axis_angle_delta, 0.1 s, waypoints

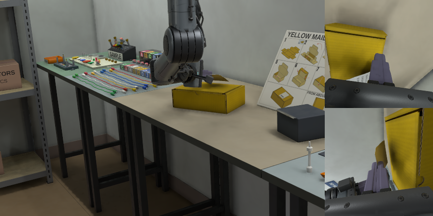R 401 -39 954, 96 13 -23, -23 -3 -97, 0. L 475 71 960, 13 2 -99, 98 13 13, 0. Base. Camera -969 -1135 1327, 69 67 -27, 68 -73 -7

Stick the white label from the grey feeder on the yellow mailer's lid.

right position: -0.7 0.0 -1.0; rotation: 0.06 0.16 -0.99 0.6; gripper: 0.0
left position: 0.3 -1.8 -0.5
base: 0.0 0.0 0.0
